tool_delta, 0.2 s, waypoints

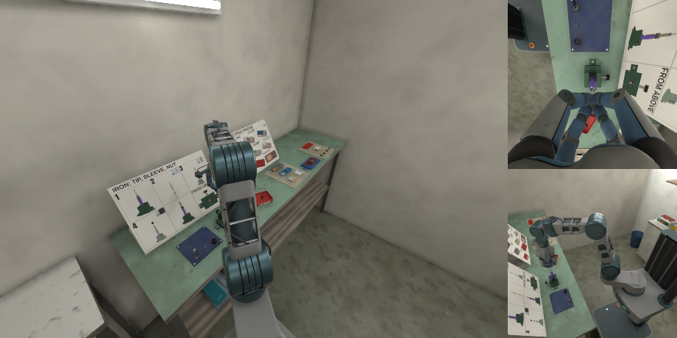R -136 538 636, 0 100 0, -9 0 100, 4, tips 0 -11 158, 12 0 157, 0 12 158, -11 0 158. Base. Camera 733, 0 56 83, 100 0 0

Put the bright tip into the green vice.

R500499507500500500496t500502499i497501499m500496498r504501498 B500500500
